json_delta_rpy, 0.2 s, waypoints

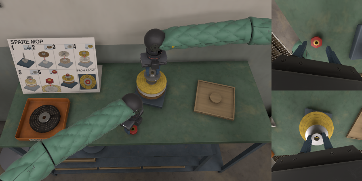R 753 48 187, 0 -1 -100, -20 -98 1, 35. L 582 213 60, 0 0 -100, 56 -83 0, 66. Camera 196 329 1007, 50 -18 -85, -35 -94 -1

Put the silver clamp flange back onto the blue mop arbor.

{"right": {"position": {"x": 0.2, "y": 0.2, "z": -16.8}, "rotation": {"roll": 0.1, "pitch": 0.0, "yaw": 0.0}, "grip": 0.00}, "left": {"position": {"x": -0.2, "y": 0.1, "z": -24.1}, "rotation": {"roll": -0.1, "pitch": 0.1, "yaw": -0.1}}}
